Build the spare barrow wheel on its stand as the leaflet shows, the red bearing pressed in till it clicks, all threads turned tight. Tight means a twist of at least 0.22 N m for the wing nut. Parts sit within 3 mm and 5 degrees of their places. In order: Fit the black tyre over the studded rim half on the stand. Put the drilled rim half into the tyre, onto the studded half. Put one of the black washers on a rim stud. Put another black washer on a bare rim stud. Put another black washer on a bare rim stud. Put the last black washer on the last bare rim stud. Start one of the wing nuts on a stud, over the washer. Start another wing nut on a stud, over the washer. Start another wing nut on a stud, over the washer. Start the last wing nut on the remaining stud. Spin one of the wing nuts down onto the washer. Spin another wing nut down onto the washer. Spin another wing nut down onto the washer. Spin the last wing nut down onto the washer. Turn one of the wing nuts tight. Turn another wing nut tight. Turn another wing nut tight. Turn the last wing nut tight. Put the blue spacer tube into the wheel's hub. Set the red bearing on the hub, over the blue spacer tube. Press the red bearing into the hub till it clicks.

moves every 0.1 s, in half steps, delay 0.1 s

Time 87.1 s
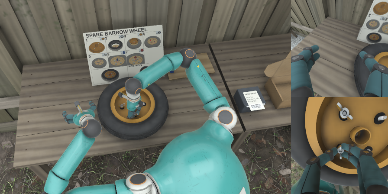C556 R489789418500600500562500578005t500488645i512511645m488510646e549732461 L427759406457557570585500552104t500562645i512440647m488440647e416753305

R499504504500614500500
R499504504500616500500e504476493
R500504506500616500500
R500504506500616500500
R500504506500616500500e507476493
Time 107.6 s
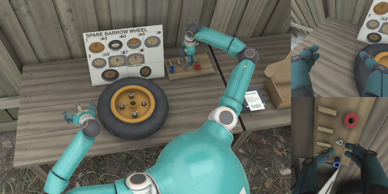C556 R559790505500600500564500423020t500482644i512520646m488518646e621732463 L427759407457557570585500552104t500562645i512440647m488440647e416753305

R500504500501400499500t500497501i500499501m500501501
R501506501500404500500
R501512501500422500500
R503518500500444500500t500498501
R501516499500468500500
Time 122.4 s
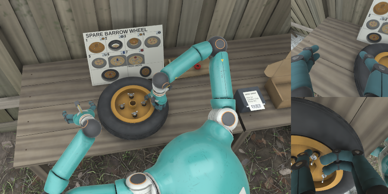C556 R519788423499600500570500429040t500421642i512479597m488478598e581715463 L427759407457557570585500552104t500562645i512440647m488440647e416753305

R482500453
R462500470
R450500490
R456502516
R469502537
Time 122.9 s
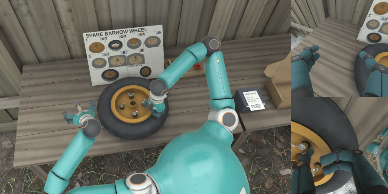C556 R512788416500600500570500429036t500425644i512479597m488478598e570714461 L427759406457557570585500552104t500562645i512440647m488440647e416753305

R492502548
R514500548
R537500534
R548502514e548498506
R548502489e534490497
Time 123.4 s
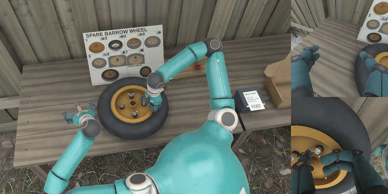C556 R514788425499600500571500429039t500422643i512479597m488478598e579716464 L426759407457557570585500552104t500562645i512440647m488440647e416753305

R537500466
R513500453
R489500452
R466500463
R453500484
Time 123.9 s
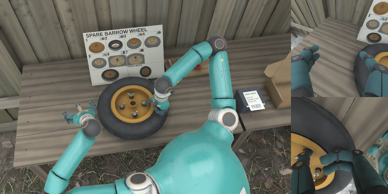C556 R518789416500600500570500428039t500423643i512479597m488478598e574713461 L427759407457557570585500552104t500562645i512440647m488440647e416753305

R453500510
R463502531
R486502545
R507502549
R530500538
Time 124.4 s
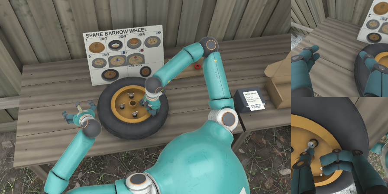C556 R510789422500600500570500429035t500426644i512479597m488478598e573716463 L426759406457557570585500552104t500562645i512440647m488440647e416753305

R547500521e551498506
R551502494
R542500472
R518500456
R494500452
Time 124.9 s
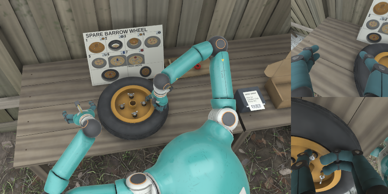C556 R520789422499600500570500429040t500421642i512479597m488478598e580715463 L427759407457557570585500552104t500562645i512440647m488440647e416752305

R473500462
R460500477
R470496490
R487488499
R499468501
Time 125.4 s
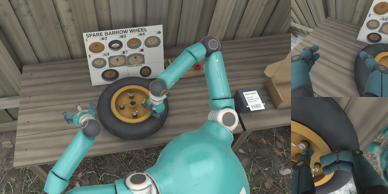C556 R514788415500600500570500429036t500425644i512479597m488478598e571713461 L426759407457557570585500552104t500562645i512440647m488440647e416752305

R500454503
R501466501
hold
hold
hold
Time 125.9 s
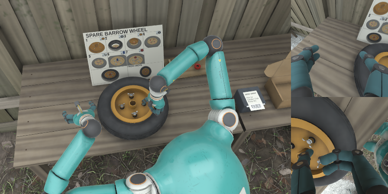C556 R514781415500600500570500429038t500423643i512479597m488478598e573711460 L427759407457557570585500552104t500562645i512440647m488440647e416752305

hold
R483502511e490498496
R463500525
R443500537
R434502544
R439510541
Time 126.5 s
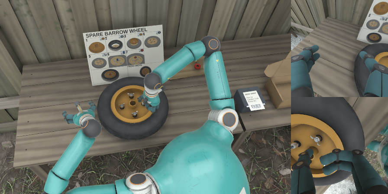C556 R505781421500600500570500429038t500423643i512479597m488478598e567713460 L427759407457557570585500552104t500562645i512440647m488440647e416752305

R453520533
R475528517
R492532506
R500520500
hold
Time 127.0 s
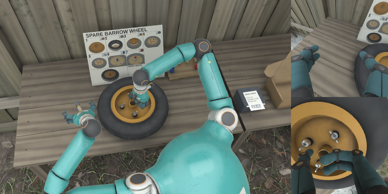C556 R496788427500600500570500429038t500423643i512479597m488478598e562717460 L427759407457557570585500552104t500562645i512440647m488440647e416753305

R500500500
hold
R497500503
R483500517e490500496
R472502531e484504496
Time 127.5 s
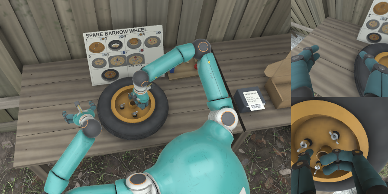C556 R495788428500600500570500429038t500423643i512479597m488478598e562717460 L427759407457557570585500552104t500562645i512440647m488440647e416753305

R482502541
R504500547
R528500540
R545502523
R548502497
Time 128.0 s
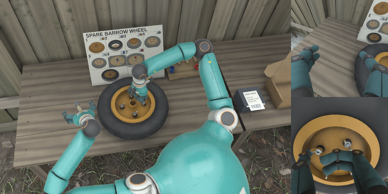C556 R497788437499600500571500429039t500422643i512479597m488478598e567719463 L426759407457557570585500552104t500562645i512440647m488440647e416753305

R541500473
R521500456
R499500451
R473500459
R456500473e452490480
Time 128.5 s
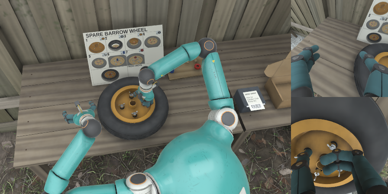C556 R501788428500600500570500428039t500422643i512479597m488478598e566717462 L427759407457557570585500552104t500562645i512440647m488440647e416753305

R452500500e458500486
R458500525e472508494
R476502544
R499502549
R524500544
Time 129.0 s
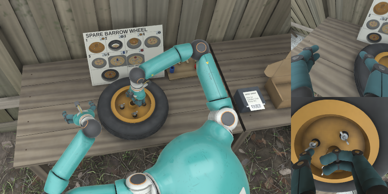C556 R492788434500600499570500429036t500426644i512479597m488478598e562719461 L426759407457557570585500552104t500562645i512440647m488440647e416753305

R542500528
R548500503
R544502479
R525500460
R506500452
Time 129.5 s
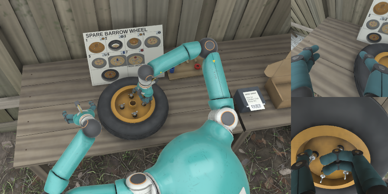C556 R502788433499600500570500429041t500421642i512479597m488478598e570718463 L427759407457557570585500552104t500562645i512440647m488440647e416753305

R480500455
R460500469
R452500494
R455500517e467502490
R472500540
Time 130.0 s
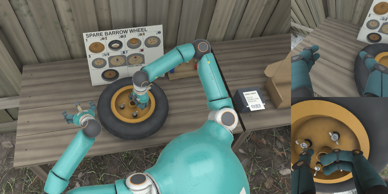C556 R494789428500600500570500428035t500426644i512479597m488478598e561718460 L427759406457557570585500552104t500562645i512440647m488440647e416752305

R492500548
R517502545
R537502534501500499500
R548502511
R549502487
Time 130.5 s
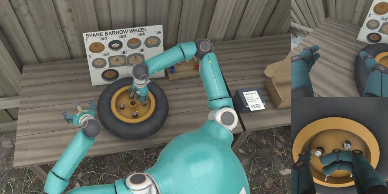C556 R498789437500600500571500429040t500421643i512479597m488478598e568719463 L426759407457557570585500552104t500562645i512440647m488440647e416752305

R533500465
R511500452
R484500453
R465500465
R453500487e459496484
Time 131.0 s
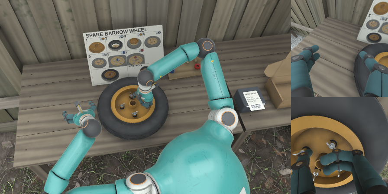C556 R500789428501600500570500428038t500423643i512479597m488478598e565718461 L427759407457557570585500552104t500562645i512440647m488440647e416752305

R452500511
R466500534
R486500548
R511500548
R531502537
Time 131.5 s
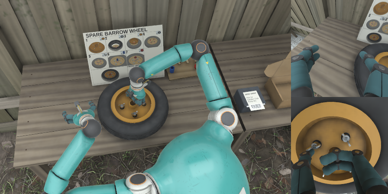C556 R493789435500600500571500429036t500425644i512479597m488478598e562719461 L426759407457557570585500552104t500562645i512440647m488440647e416753305

R545502514
R545500494
R528496489
R510488493
R503468497
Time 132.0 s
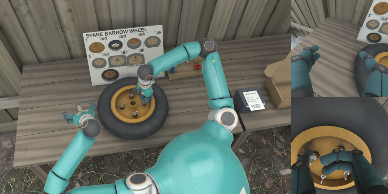C556 R501788436500600500570500429040t500421642i512479597m488478598e570719463 L427759407457557570585500552104t500562645i512440647m488440647e416753305

R500452497
R500466500
R500488500
hold
hold
R483500486e483492492
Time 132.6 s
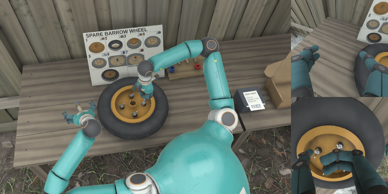C556 R501781436500600500570500429038t500423643i512479597m488478598e571716462 L427759407457557570585500552104t500562645i512440647m488440647e416753305

R466500472e462490484
R448500456e441492477
R441502446e429494472
R445510451e436498473
R456520462
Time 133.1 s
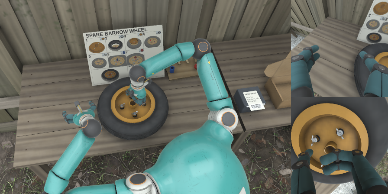C556 R490782426501600500570500429038t500423643i512479597m488478598e556715456 L426759407457557570585500552104t500562645i512440647m488440647e416753305

R476530479
R493532493
R500522500
hold
hold
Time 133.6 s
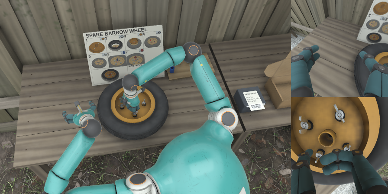C556 R486788422500600500570500429038t500423643i512479597m488478598e551717455 L427759407457557570585500552104t500562645i512440647m488440647e416753305

hold
R520500492
R537500480
R533498465
R514500455
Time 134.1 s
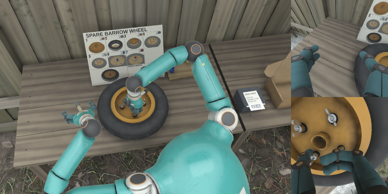C556 R491788418500600500570500429040t500421643i512479597m488478598e554716456 L427759407457557570585500552104t500562645i512440647m488440647e416753305

R490500453
R469500463
R455502486
R451502507
R463500531
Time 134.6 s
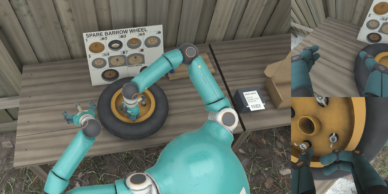C556 R483788411500600500570500429036t500425644i512479597m488478598e545716451 L427759406457557570585500552104t500562645i512440647m488440647e416753305

R482500547
R507500549e527500518
R530502541
R545502520
R551502497
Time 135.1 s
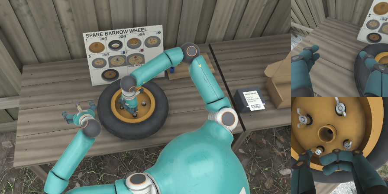C556 R486788421500600500571500429039t500422643i512479597m488478598e551717455 L426759407457557570585500552104t500562645i512440647m488440647e416752305

R540500472
R521500456
R496500451
R473500459
R458500477
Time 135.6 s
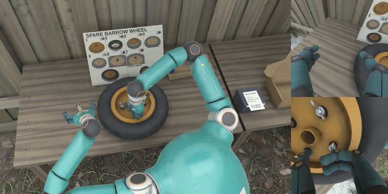C556 R489788412500600500570500428039t500422643i512479597m488478598e549715453 L427759407457557570585500552104t500562645i512440647m488440647e416752305

R451500501
R460502525
R476502544
R501500549
R524500544e535498521
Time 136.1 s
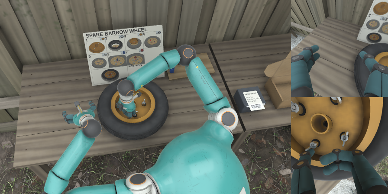C556 R481788418500600500571500429036t500426644i512479597m488478598e546718453 L426759406457557570585500552104t500562645i512440647m488440647e416752305

R542502525e544488518
R549500504e540492517
R542500477e524490507
R527500459
R501500451
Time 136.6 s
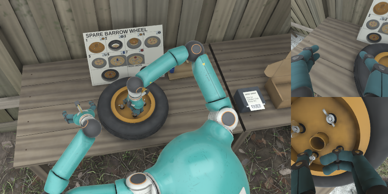C556 R492789417500600500570500429041t500421642i512479597m488478598e554715455 L427759407457557570585500552104t500562645i512440647m488440647e416752305

R479500453
R462500473
R452500494
R458502520
R472502540
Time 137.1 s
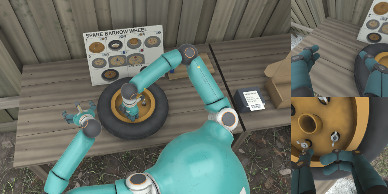C556 R483789412501600500570500429036t500426644i512479597m488478598e545716451 L427759406457557570585500552104t500562645i512440647m488440647e416753305

R493502550
R517500548
R538500533
R550502510
R545502483e530484507
